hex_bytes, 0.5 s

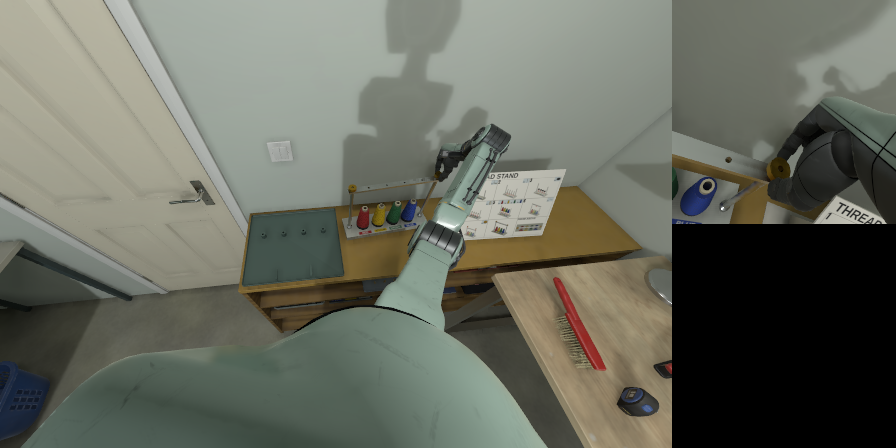R 401 580 667, -1 100 3, 6 -3 100, 13, tips 18 34 149, 23 79 150, 8 54 84, -13 51 74. Base. Head 24 54. Camera 865, 0 81 59, 100 0 0

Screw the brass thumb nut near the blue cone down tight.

800800800800800800D62770762818862895811800800800800800800800800800800800
